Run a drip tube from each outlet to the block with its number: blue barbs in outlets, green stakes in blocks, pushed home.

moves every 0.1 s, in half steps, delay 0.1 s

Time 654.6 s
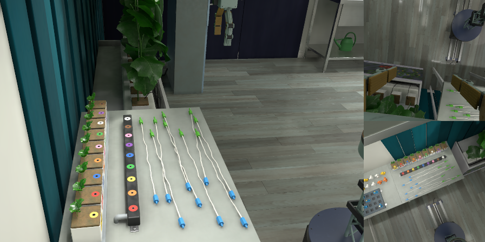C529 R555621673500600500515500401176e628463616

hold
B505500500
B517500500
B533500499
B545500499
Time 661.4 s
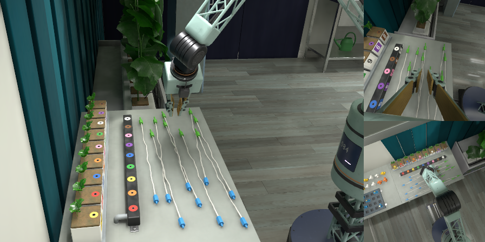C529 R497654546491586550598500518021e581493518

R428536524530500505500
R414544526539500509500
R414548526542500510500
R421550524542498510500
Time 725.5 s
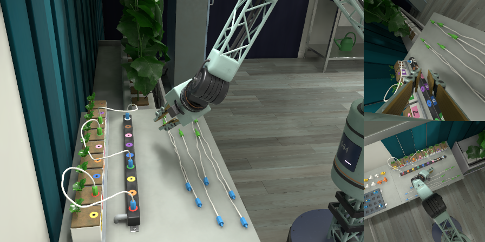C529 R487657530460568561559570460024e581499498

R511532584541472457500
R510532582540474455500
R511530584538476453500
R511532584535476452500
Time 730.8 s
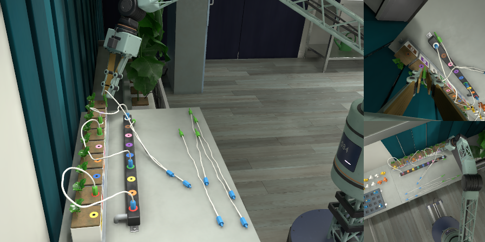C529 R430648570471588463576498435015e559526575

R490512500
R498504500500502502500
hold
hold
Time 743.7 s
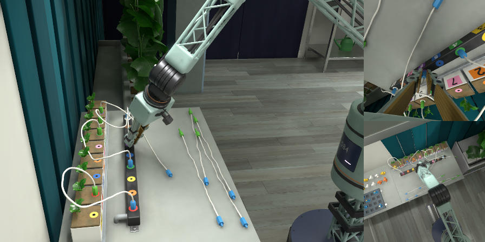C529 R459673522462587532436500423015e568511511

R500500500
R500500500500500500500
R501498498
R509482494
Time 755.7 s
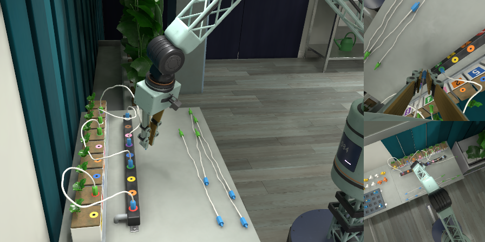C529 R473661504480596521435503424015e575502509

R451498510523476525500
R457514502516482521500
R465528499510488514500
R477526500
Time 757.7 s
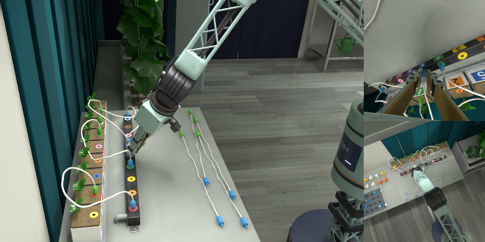C529 R462672506457586527447500415015e571509503

R501540498
R502536500496500493500
hold
R500534500
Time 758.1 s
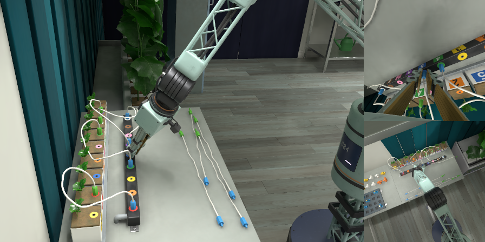C529 R462673505457586526447500415015e571509504

R500524500499498494500
R500512502500498498500
R500506500500498500500
R500500500500500498500
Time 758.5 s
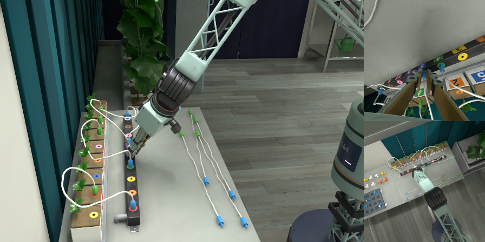C529 R462673505457586526448500415015e571509504

hold
hold
R500498500500500500510
R500498500500500500509
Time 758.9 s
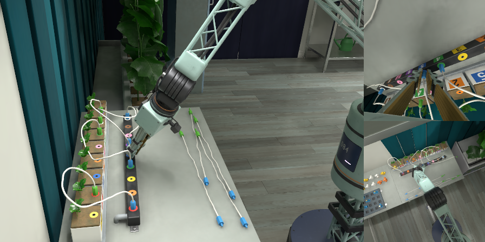C529 R462673505457586527447500415015e571509504

hold
R500500500
R502500500
R507488496
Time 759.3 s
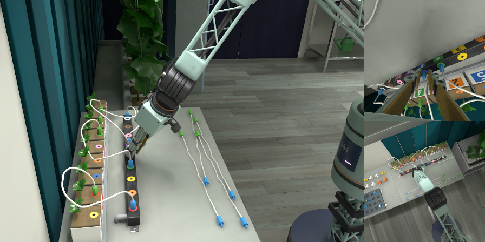C529 R462673505457586527447500415024e571509504

R515470492500498500500
R532442486499490496500
R545420482500482494500
R552408487500476490500
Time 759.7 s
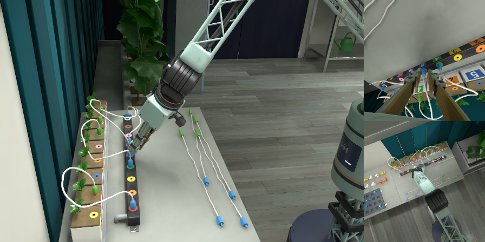C529 R468662503457587524453501412024e579499505

R556410492500472485500
R552422510499470482500
R547440531499472482500
R538456554498474482500
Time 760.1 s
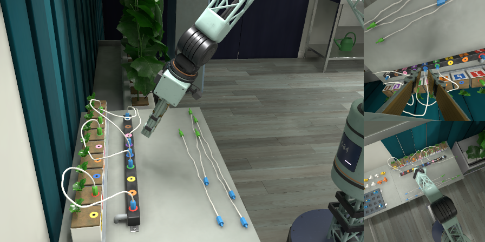C529 R479645504461591516473505404024e592484512

R533468564496476483500
R521478575496478484500
R508492582495478487500
R501498586493478489500
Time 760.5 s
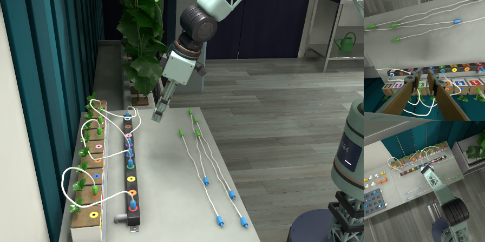C529 R484641519467594507490504401024e595479525

R495500588494478491500
R488502585492478494500
R485506586493476496500
R478506586494474500500
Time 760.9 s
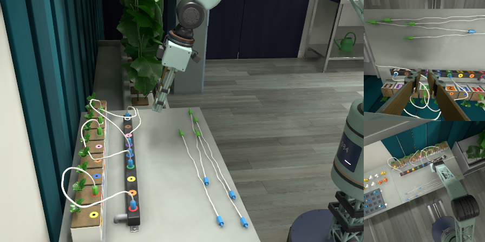C529 R482641537472596497506499400024e593480540

R470508586492474502500
R464512585492474502504
R450514587491470506500
R438516584492466510500
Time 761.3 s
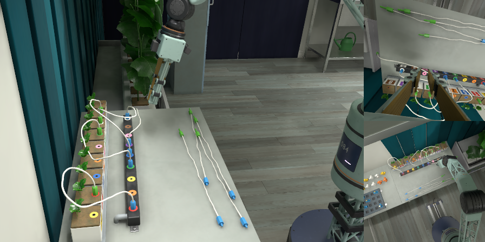C529 R474643555472595485527493404028e587486555

R422520582493464514500
R403524574492466518500
R386528562495468522500
R376534548498472523500
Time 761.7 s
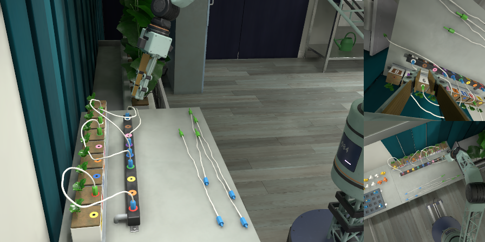C529 R455647571469591473551492414028e575502571

R384532523500480523500
R399534509501486520500
R431526497502492516500
R463516491501496512500
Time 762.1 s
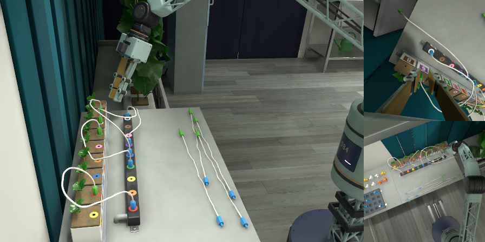C529 R435654575464588468562497422028e564519576

R477516483
R476526477
R471532476
R476524477
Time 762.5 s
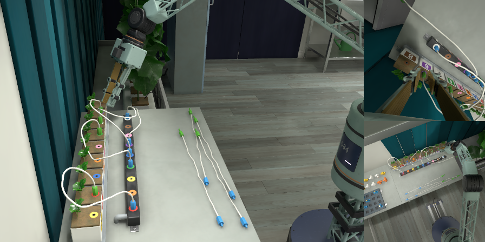C529 R429659571462587468563499422028e560524574

R483516484
R489512488
R495506495
hold
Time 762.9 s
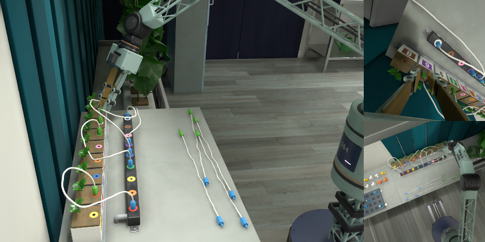C529 R427661569461587469562499422028e558527572

hold
hold
R498500500500500500472
hold
R500500500
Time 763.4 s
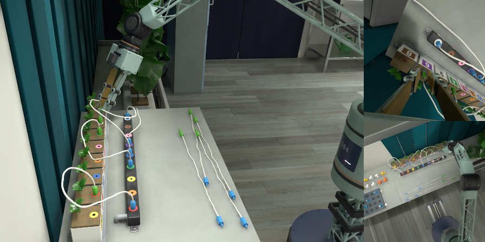C529 R427661569461587469562500422028e558527572

hold
hold
hold
hold
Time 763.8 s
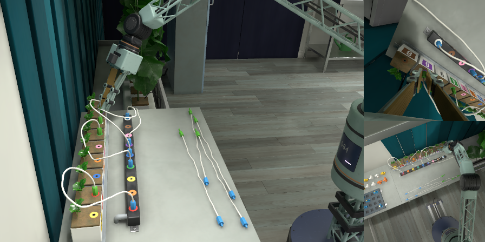C529 R427661568461587469562500422014e558527572

R500494500
R500486500
R500472502
R502458501
R502452501
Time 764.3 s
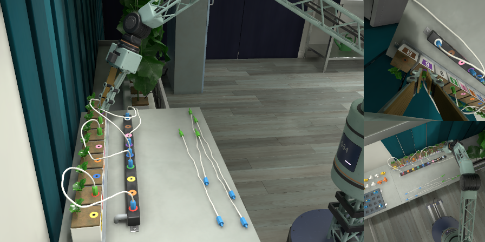C529 R426660568461587469562500422014e559526572

R502454500
R506464499
R512468497500502498500
R543466491500506494500
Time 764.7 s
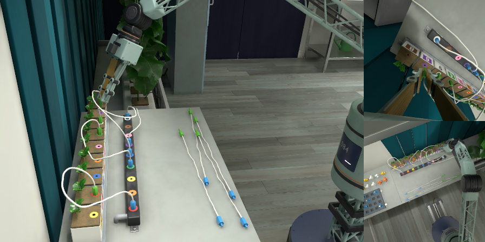C529 R427651568461587469562500422014e562521572

R580470482501512487500
R610470470500516484500
R624478461500516477500
R625490446501518473500
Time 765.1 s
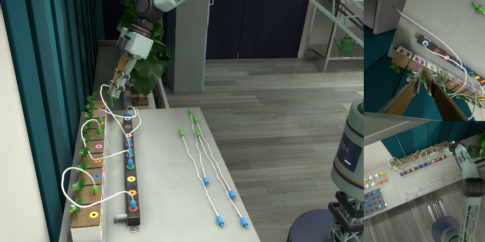C529 R445643564463589472553496416014e574501566

R621494432503520472500
R610498419508524473500
R600500407510528473500
R579500398511530477500
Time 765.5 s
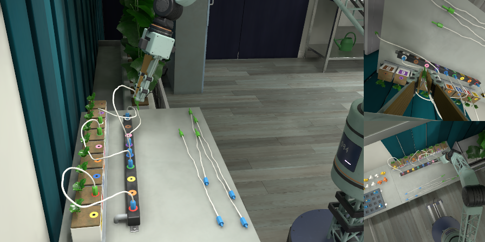C529 R469642550472594480537491408014e585487553

R562502394512528483500
R546502389514526488500
R533502385513526493500
R522500381514524497500
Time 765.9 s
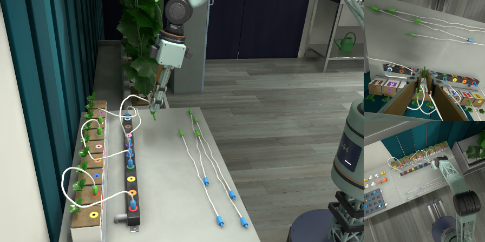C529 R482642528478597493516497401014e590483534

R511498378513524501500
R500498378510524506500
R486498378509524510500
R474500379506526515500
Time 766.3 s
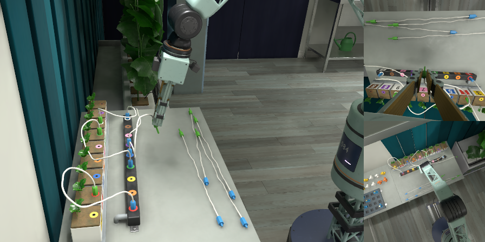C529 R483642502476597506498506400014e591484514

R457502377504526517500
R439502379503526520500
R421504390501522522500
R404510405498518525500
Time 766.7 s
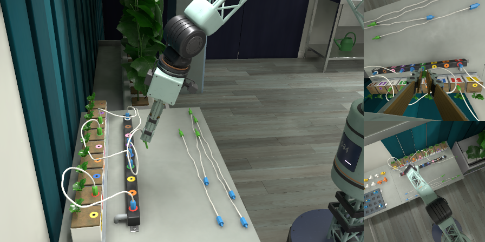C529 R473642477468594516478509403014e587494496

R392518424496516526500
R385528446494514524500
R395534469493512522500
R425532488494506518500
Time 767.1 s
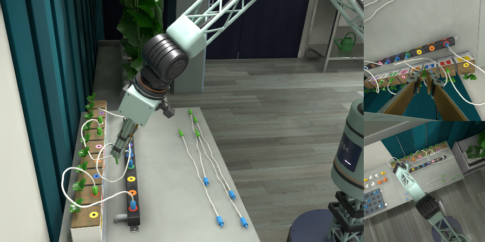C529 R451646462459589519466504406014e576510486

R454524499
R478514503498500507500
R493508504
R499504502499500502500
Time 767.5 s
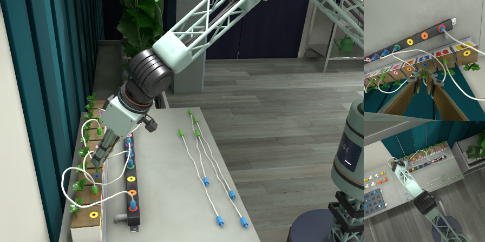C529 R442651461454587519463500407014e573515486

hold
R500500502500500500500
hold
R500502500
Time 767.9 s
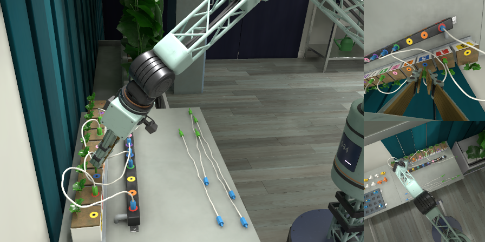C529 R442651461453586518463500407014e574514486

R500510502498500499500
R500516502
R500518502498500499500
R500522500
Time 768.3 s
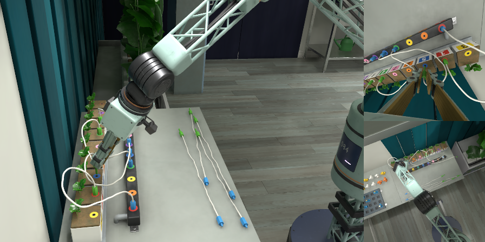C529 R443653462454587517463499407014e573516486

R500530500
R500536500
R500538500501500498500
R500536500503500495500
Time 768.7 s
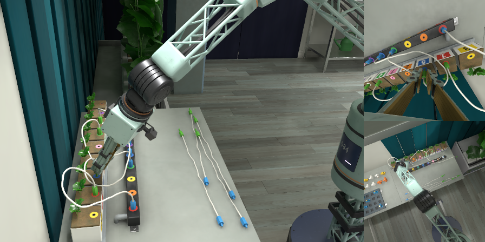C529 R442659462454587517463499407014e571519485

R500536502500500494500
R502526501
hold
R502518501
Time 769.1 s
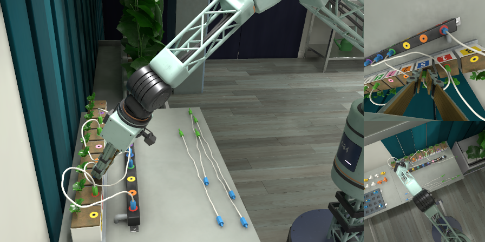C529 R442661461455587518463500407014e570521485

R500508502500500498500
R502502501500500500500
hold
hold
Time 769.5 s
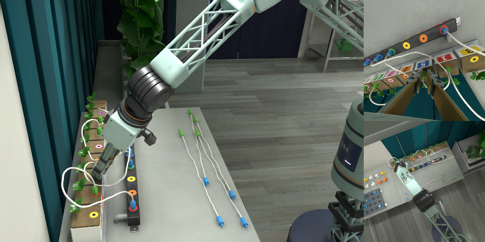C529 R442661461454587518464500407014e570520485

R500500502501502498510
hold
hold
R502500501500500500500
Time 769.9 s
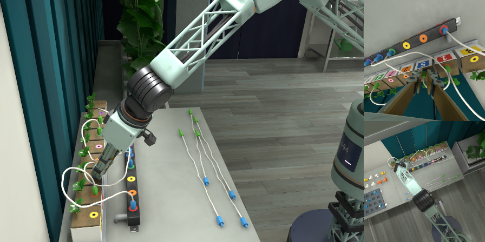C529 R442662462455587518463500407020e570521485

hold
R505490497
R513476495500498500500
R531450492500496498500
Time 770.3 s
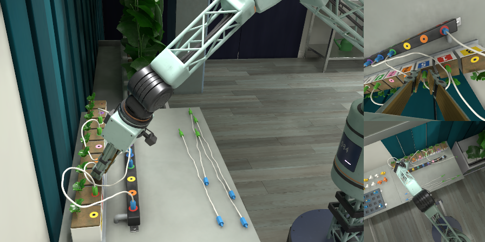C529 R443661462455587518463500407024e570520485

R550426494499492496500
R572410500499486494500
R590410514498482492500
R599430541497480488500
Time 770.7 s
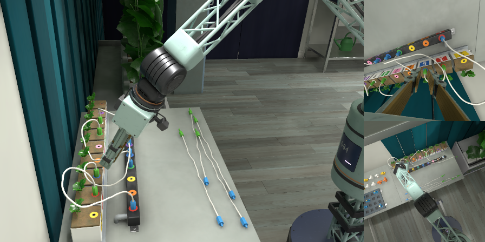C529 R453648460454588515469500405024e580506487

R601452567499478486500
R585478590500474484500
R568494598500472484500
R548508599499470482500
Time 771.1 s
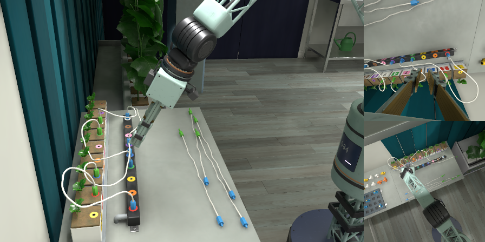C529 R474636475458591506488501401024e595483504

R534512593500470484500
R523514585502470483500
R517516584502470483500
R514516589504468483500
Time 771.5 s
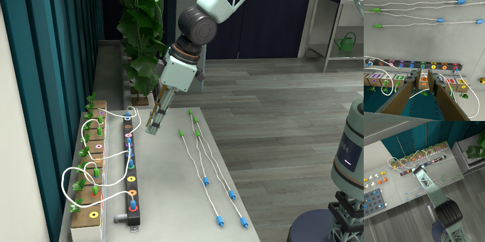C529 R481639494466594497511501401024e595480518

R510518597504466484500
R505522604506462484500
R501524619508456482500
R498526630510450481500
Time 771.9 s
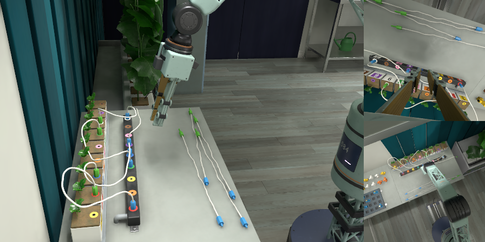C529 R483642514478597493536502407024e589483531

R494528633512450483500
R490530632515450486500
R486530631516450488500
R482530634517450487500
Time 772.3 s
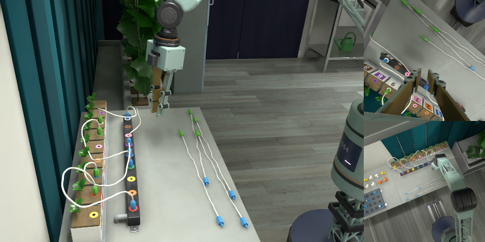C529 R482647539491599494564501424024e582490542

R480532633520450489500
R475532630521450493500
R473532631523450494500
R469534630524450496500
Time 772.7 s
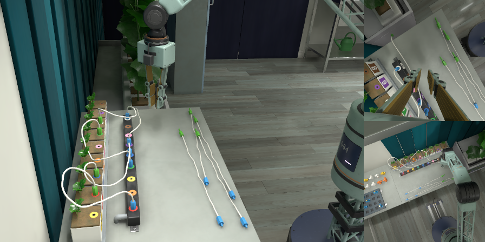C529 R478654570500600504590501456024e572502556

R462534627524450498500
R456536627525448502500
R448538622526448504500
R439544612524450504500
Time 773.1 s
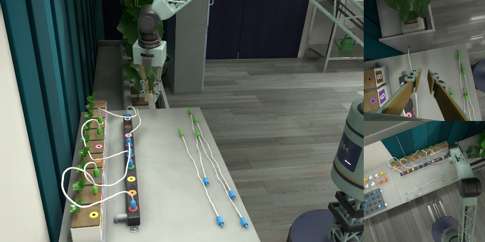C529 R471661593500599515599502487024e567510563

R429554602522452507500
R432560581520460507500
R449556550515476509500
R469542524510488508500
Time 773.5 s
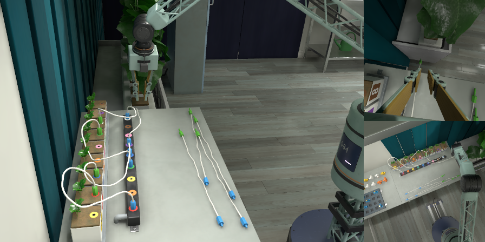C529 R459672615492596525598502521024e560523571

R486524510
R494510501
R498502499503498503500
hold
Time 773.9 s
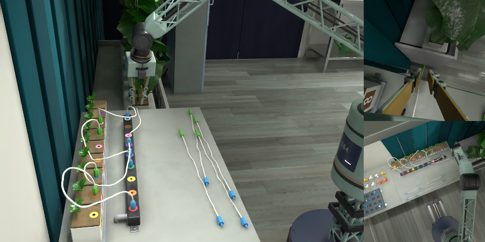C529 R455678618488595529596504526024e558528572

hold
hold
R493510504498502499500
R486524510497504495500
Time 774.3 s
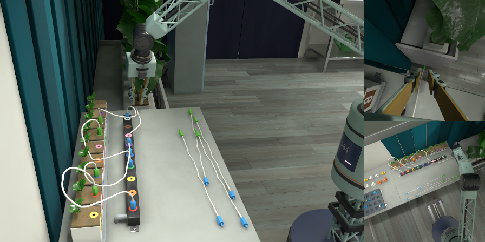C529 R454678618488595529596504527024e557529573

R485550516497502495500
R488568519
R493574520500500500500
R492570518
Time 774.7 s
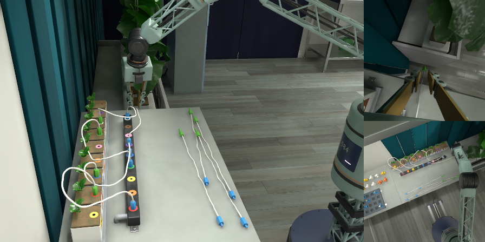C529 R452689622492596527597501525024e552541576

R495552514500500502500
R499534511
R498518507
R499512502
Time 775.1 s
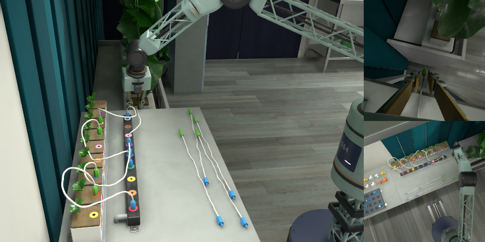C529 R451698624492596527597501525024e550548578

hold
hold
hold
R500500500500500500475
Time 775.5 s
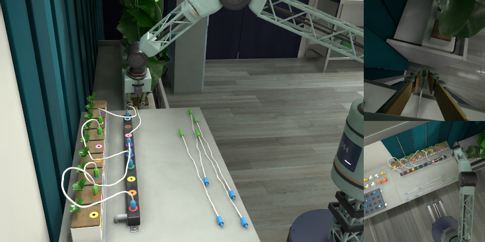C529 R451700624491596527597502525024e550548578

hold
hold
hold
hold
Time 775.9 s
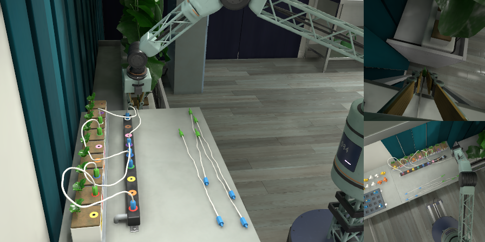C529 R451700624491596527597502525015e550548578

hold
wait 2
R501486498
R502468491
R503436481
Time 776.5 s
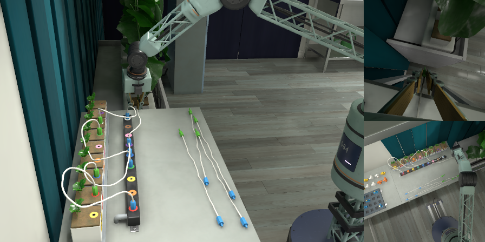C529 R451698624491596527597502525014e551545577

R505410472
R503386464495508497500
R500382459491518496500
R494398458482534494500
